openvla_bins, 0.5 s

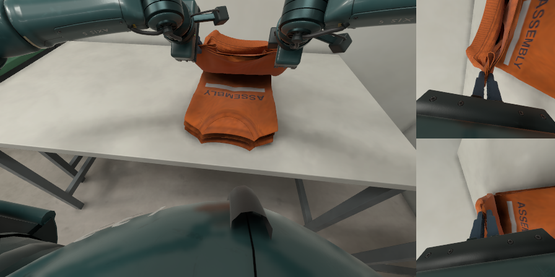R 202 -227 454, 28 -17 95, -12 97 21, 7. L -29 -253 474, 21 -19 96, -10 97 22, 7. Base. Head 10 50. Camera 1213, 0 -64 -77

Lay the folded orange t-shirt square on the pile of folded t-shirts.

125 160 137 123 128 128 11 124 161 137 124 127 129 12 128 128 128 128 128
